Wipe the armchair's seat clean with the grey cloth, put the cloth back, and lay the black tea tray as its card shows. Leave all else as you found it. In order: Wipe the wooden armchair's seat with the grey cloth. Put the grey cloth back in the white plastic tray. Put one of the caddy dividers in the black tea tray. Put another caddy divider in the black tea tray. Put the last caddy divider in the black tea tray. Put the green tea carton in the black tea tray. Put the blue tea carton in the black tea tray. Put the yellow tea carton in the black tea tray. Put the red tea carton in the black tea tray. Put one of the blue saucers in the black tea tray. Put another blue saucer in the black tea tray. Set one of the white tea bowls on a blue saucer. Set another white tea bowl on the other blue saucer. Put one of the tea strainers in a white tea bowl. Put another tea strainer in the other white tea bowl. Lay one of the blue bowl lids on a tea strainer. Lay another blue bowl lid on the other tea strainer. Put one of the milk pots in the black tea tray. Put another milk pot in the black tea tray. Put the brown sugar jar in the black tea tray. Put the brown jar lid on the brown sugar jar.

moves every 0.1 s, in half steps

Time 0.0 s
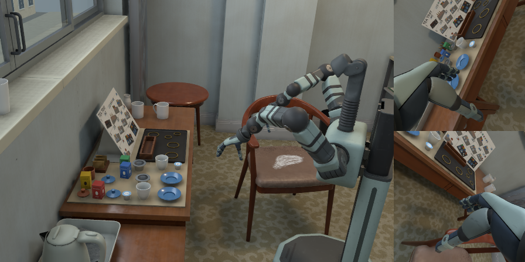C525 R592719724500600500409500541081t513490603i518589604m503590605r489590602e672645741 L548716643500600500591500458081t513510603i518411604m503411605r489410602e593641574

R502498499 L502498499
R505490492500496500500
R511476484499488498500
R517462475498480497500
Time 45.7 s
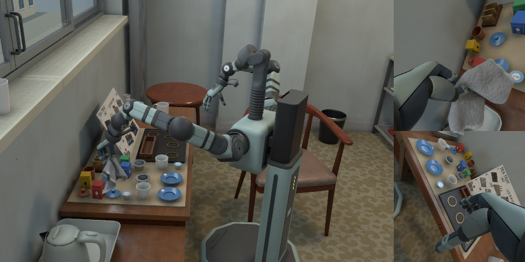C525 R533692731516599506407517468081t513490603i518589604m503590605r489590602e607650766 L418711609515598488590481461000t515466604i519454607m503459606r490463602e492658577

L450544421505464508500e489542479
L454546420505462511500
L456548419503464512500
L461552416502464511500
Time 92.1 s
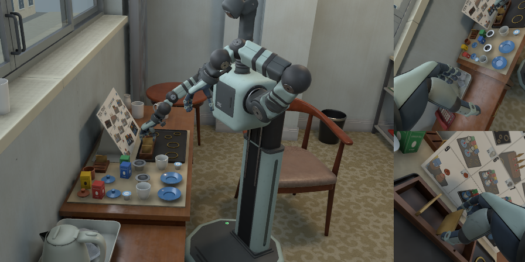C525 R443748742503600500400503500035t513506605i513569605m506537553r491536547e521662770 L510638587516598494591482463070t513502605i517419605m503419605r489419602e581596547

R500498500
R500498500499498503500
R502500499500498507500
R506504498500500514500
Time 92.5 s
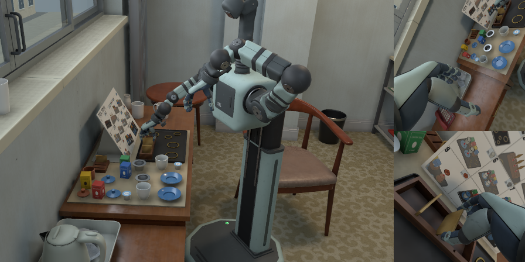C525 R444748742501600500400501499035t513506604i512569605m506537553r491536547e522662770 L510638587516598494591482463070t513502605i517419605m503419605r489419602e581596547

R509510499499500517500e537524491
R506516498501500516500
R504518500502500511500
R502516499
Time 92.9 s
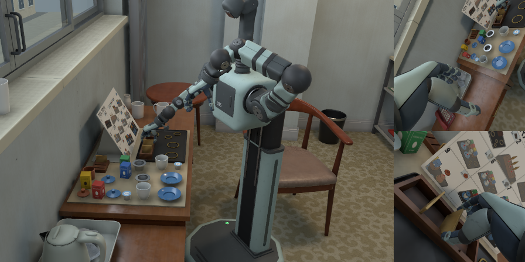C525 R444751742491600501400491500035t513506604i512569605m506537553r491536547e527666769 L510638587516598494591482463070t513502605i517419605m503419605r489419602e581596547

R502512499499500503500
R500508500
hold
hold
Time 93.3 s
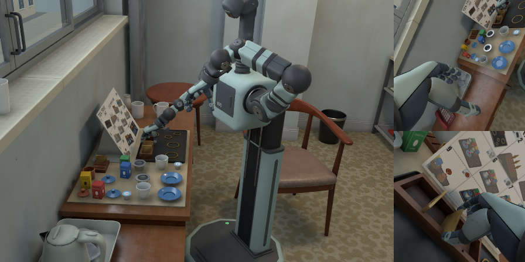C525 R445753742490600500400490500035t512506604i512569605m506537553r491536547e527667768 L510638587516598494591482463070t513502605i517419605m503419605r489419602e581596547

hold
Rt500513499i501490499
Rt500505500i500497500
Rt500499500i500501500
hold
Rt500499500i500501500
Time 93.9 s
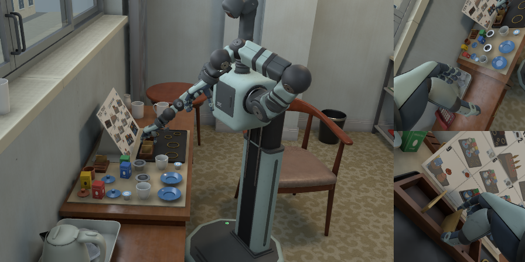C525 R444753742490600500400490500037t512504604i512571605m506537553r491536547e527667768 L510638587516598494591482463070t513502605i517419605m503419605r489419602e581596547

Ri500501500
Rt500497500i500503500
Rt500493500i500507500m500499503r500499502
Rt500493500m500500505r500499504
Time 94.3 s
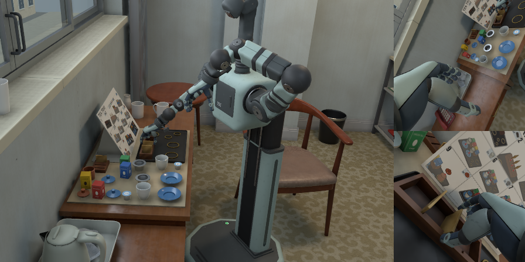C525 R444753742490599500401490500041t512502604i512574605m506537553r491536548e527667768 L510638587516598494591482463070t513502605i517419605m503419605r489419602e581596547

Rt500493500m500500505r500499504
R503496501t500498500m500500505r500499505
R503480501t500502501m500500504r500499504
R503462498m500500504r500499504
